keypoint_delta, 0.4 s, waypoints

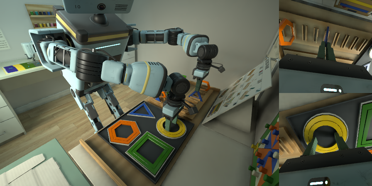R 142 428 429, 0 100 -1, -64 -1 -77, 56. L 333 363 650, 0 100 0, -66 0 -75, 5. Base. Camera 1253, 0 51 86, 100 1 0

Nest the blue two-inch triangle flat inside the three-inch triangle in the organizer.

R500500500495500494505500506 L497488502504499503497499495 B500500500
